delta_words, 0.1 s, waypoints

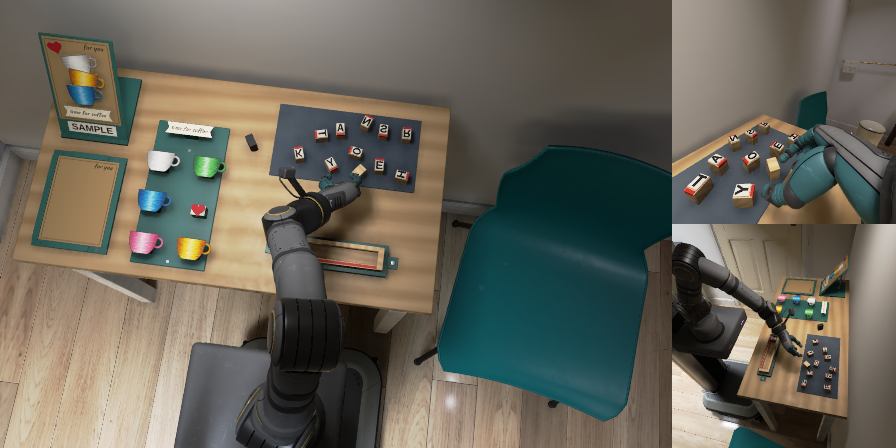R 18 1193 399, -3 76 65, 100 0 6, 20, tips 12 16 104, 12 62 105, 6 37 62. Base. Camera 2068, 1 97 25, 100 -1 0

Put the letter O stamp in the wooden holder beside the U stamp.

R right 11 down 8 away 21 cw 12 open 1t500500500i500499500m500500500 B500500500
